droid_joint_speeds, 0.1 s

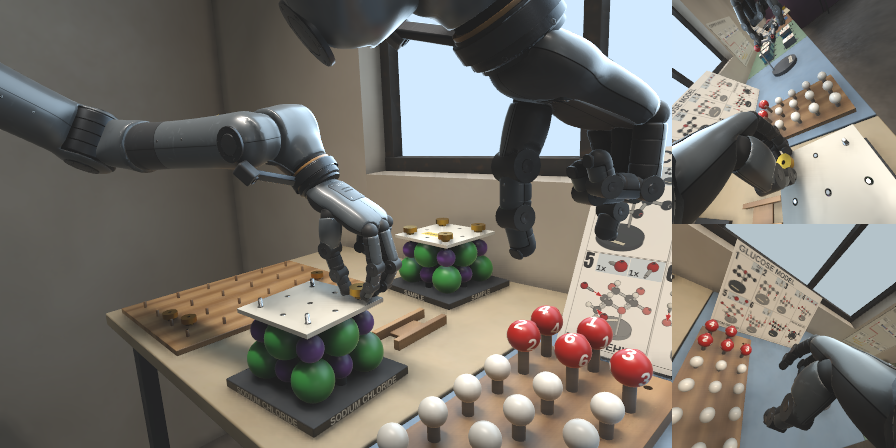R joints 47 111 -71 133 46 -48 86, 502 -400 244, 0 0 -100, 92 -40 0, 40, tips 17 8 124, 27 84 125, 6 44 75, -13 40 67. L joints 53 27 -67 96 54 -54 7, 526 -115 129, 0 1 -100, -37 93 0, 17, tips 17 -30 123, 25 -63 124, 6 -65 124, -13 -42 57. Torso joints 734. Base. Camera 174 -570 329, 57 80 -20, 80 -59 -8

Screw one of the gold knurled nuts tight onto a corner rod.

[0.00, -0.02, 0.00, -0.02, 0.01, -0.01, -0.01, 0.59, 0.000, 0.000, 0.000, 0.000, 0.000, 0.000, 0.000, 0.000, 0.000, 0.000, 0.000, 0.000, 0.40, -0.28, 0.21, -0.90, 1.88, -0.57, -2.82, 0.97, 0.000, 0.000, 0.000, 0.000, 0.000, 0.000, 0.000, 0.000, 0.000, -0.002, -0.016, -0.015, 0.000, 0.000, 0.000, 0.00]
